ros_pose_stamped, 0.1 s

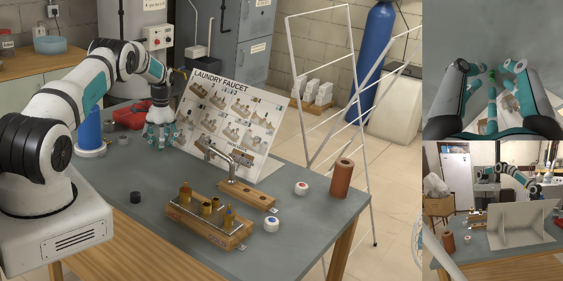R 623 460 884, 0 0 -100, 99 -15 0, 46, tips 0 -30 147, 29 -9 146, 18 25 146, -18 25 146, -30 -9 147. Base. Camera -124 -728 1609, 57 69 -45, 79 -61 6
pose: {position: {x: 0.6232, y: 0.4604, z: 0.8843}, orientation: {x: 0.757, y: 0.654, z: 0.003, w: 0.000}}
gripper: {position: 0.0457}
thumb: {thumb_x: 0.0000, thumb_y: -0.0304, thumb_z: 0.1467}
index: {index_x: 0.0292, index_y: -0.0092, index_z: 0.1463}
middle: {middle_x: 0.0184, middle_y: 0.0255, middle_z: 0.1461}
ring: {ring_x: -0.0184, ring_y: 0.0245, ring_z: 0.1464}
little: {little_x: -0.0296, little_y: -0.0092, little_z: 0.1469}
base: {forward: 0.0000, left: 0.0000, turn_left: 0.000}

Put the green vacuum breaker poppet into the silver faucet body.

pose: {position: {x: 0.6232, y: 0.4605, z: 0.8844}, orientation: {x: 0.757, y: 0.654, z: 0.003, w: 0.000}}
gripper: {position: 0.0376}
thumb: {thumb_x: 0.0000, thumb_y: -0.0253, thumb_z: 0.1467}
index: {index_x: 0.0247, index_y: -0.0082, index_z: 0.1469}
middle: {middle_x: 0.0164, middle_y: 0.0225, middle_z: 0.1471}
ring: {ring_x: -0.0154, ring_y: 0.0210, ring_z: 0.1470}
little: {little_x: -0.0237, little_y: -0.0082, little_z: 0.1469}
